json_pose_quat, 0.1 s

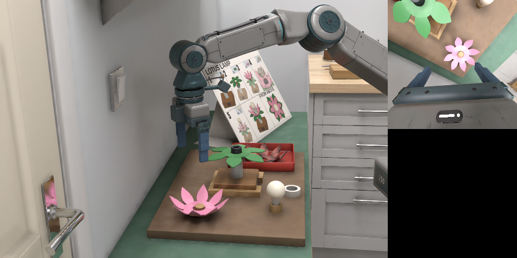R 703 40 179, 0 0 -100, -33 94 0, 110. Camera 821 1275 634, -9 -95 -31, -99 11 -4
{"arm": {"position": [0.703, 0.040, 0.179], "rotation": [0.002, 0.168, -0.986, 0.002], "gripper": 0.110}}

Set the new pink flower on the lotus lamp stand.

{"arm": {"position": [0.729, 0.079, 0.161], "rotation": [0.002, 0.207, -0.978, 0.002]}}
